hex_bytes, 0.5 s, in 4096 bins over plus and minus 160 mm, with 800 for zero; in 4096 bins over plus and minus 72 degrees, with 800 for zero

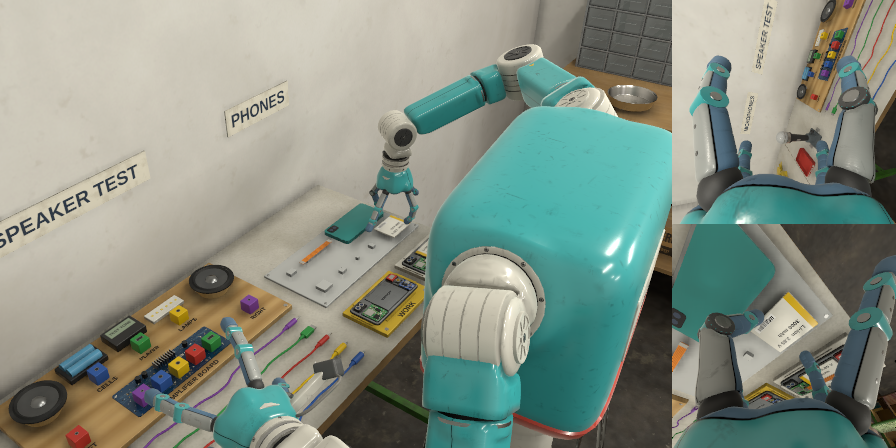R 117 857 1296, -1 100 0, 79 1 -61, 60, tips 0 -37 123, 96 0 109, 0 37 123, -97 0 108. L -134 553 495, -55 30 78, 82 38 44, 126, tips 0 73 123, 73 0 123, 0 -73 123, -73 0 123. Base. Camera 902, -1 56 83, 100 2 0

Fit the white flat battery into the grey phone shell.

7F680A8DB80A8077FD868800800800800800800800800800800800800800800800800800800000800800800800800800800800800800800800800800800
